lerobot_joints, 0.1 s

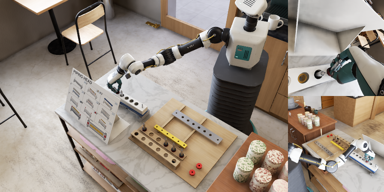R joints 40 55 71 26 -84 34, 486 -682 922, -3 3 -100, 59 -81 -4, 6, tips 17 34 124, 25 56 126, 6 53 124, -10 43 57, -22 42 51. Torso joints 264. Base. Camera 1520 45 2160, -61 -32 -73, -40 91 -6
{"j1.pos": 40.0, "j2.pos": 54.7, "j3.pos": 71.1, "j4.pos": 26.2, "j5.pos": -83.5, "j6.pos": 34.1, "grip.pos": 6, "thumb_x.pos": 16.5, "thumb_y.pos": 33.7, "thumb_z.pos": 123.6, "index_x.pos": 24.7, "index_y.pos": 55.6, "index_z.pos": 126.4, "middle_x.pos": 5.6, "middle_y.pos": 53.5, "middle_z.pos": 124.4, "ring_x.pos": -10.0, "ring_y.pos": 43.2, "ring_z.pos": 56.9, "little_x.pos": -21.8, "little_y.pos": 41.6, "little_z.pos": 51.3, "t1.pos": 264.3, "forward.pos": 0.0, "left.pos": 0.0, "turn_left.pos": 0.0}

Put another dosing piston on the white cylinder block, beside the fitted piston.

{"j1.pos": 39.5, "j2.pos": 54.8, "j3.pos": 71.3, "j4.pos": 26.3, "j5.pos": -83.5, "j6.pos": 34.4, "grip.pos": 18, "thumb_x.pos": 16.0, "thumb_y.pos": 25.2, "thumb_z.pos": 124.1, "index_x.pos": 23.7, "index_y.pos": 63.0, "index_z.pos": 125.3, "middle_x.pos": 5.6, "middle_y.pos": 63.1, "middle_z.pos": 124.9, "ring_x.pos": -10.1, "ring_y.pos": 42.7, "ring_z.pos": 57.9, "little_x.pos": -21.2, "little_y.pos": 40.8, "little_z.pos": 51.8, "t1.pos": 264.3, "forward.pos": 0.0, "left.pos": -0.1, "turn_left.pos": 0.0}
